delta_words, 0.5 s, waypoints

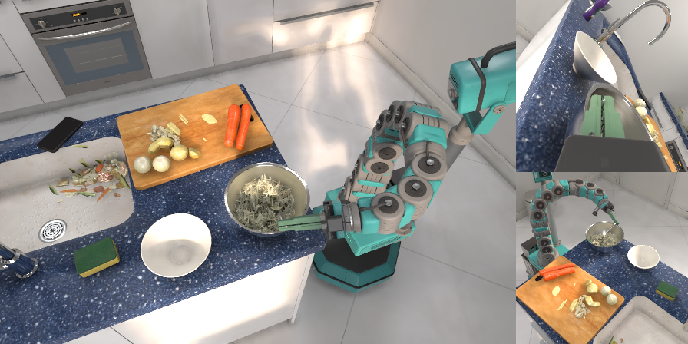R 58 716 397, -98 19 -2, -15 -72 68, 2. Camera 1695, 0 79 61, 100 0 0

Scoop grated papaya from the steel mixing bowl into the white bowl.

R away 8 tipaway 3 ccw 1 tipright 1 close 2
